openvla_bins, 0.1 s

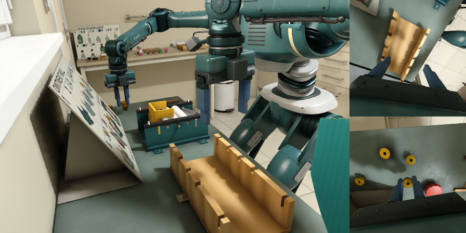R -204 -55 1029, 6 92 38, 88 -23 42, 23. L 103 -9 539, 6 92 38, 87 -23 43, 87. Base. Camera 384, -6 -92 -38

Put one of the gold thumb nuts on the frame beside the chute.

148 121 127 128 128 128 0 128 128 128 128 128 128 202 128 128 128
